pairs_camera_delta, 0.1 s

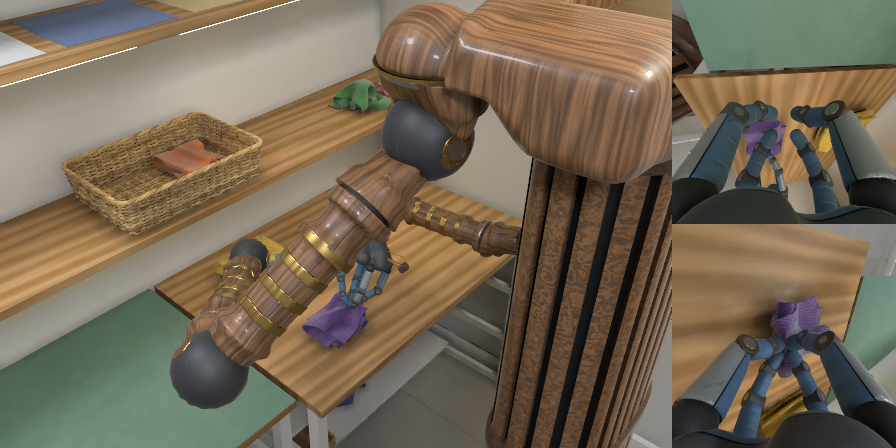R 45 205 1741, -35 93 15, -93 -33 -14, 6, tips 0 -11 178, 17 1 177, 2 14 180, -14 1 179. L -171 233 1538, 1 58 82, -100 6 -3, 34, tips 0 27 179, 26 0 179, 0 -27 179, -27 0 179. Base. Camera 1196, -3 -83 -55

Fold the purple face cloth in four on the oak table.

R: position x=+7 y=+2 z=+10 rotation rx=-1.4 ry=-0.9 rz=+1.1 grip=-6 thumb thumb_x=+0 thumb_y=+30 thumb_z=-22 index index_x=-39 index_y=+0 index_z=-32 middle middle_x=-2 middle_y=-45 middle_z=-37 ring ring_x=+46 ring_y=-1 ring_z=-38 | L: position x=+0 y=+0 z=+0 grip=-1 index index_x=+0 index_y=+0 index_z=+0 middle middle_x=+0 middle_y=+0 middle_z=+0 ring ring_x=+0 ring_y=+0 ring_z=+0 | base forward=+0 left=+0 turn_left=+0.0
